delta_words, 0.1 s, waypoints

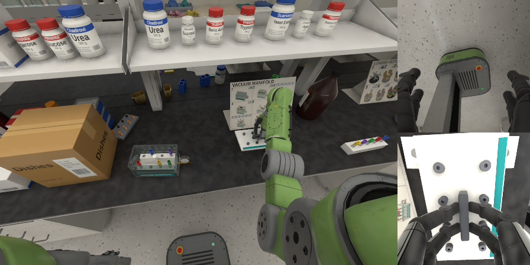R 330 651 498, 0 100 0, 12 0 -99, 7, tips 18 -11 145, 18 12 146, -18 13 145, -18 -10 145. L -442 989 -73, 29 96 -3, 12 0 99, 126, tips 18 74 147, 18 -74 147, -18 -74 147, -18 74 147. Base. Head -8 51. Camera 1683, 0 78 62, 100 0 0

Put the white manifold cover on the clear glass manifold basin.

R left 82 up 36 near 18 tipaway 0 close 7t500530482i500458470m500459471r500540470 L left 2 down 1 near 1 tipaway 0r500500500 B500501500
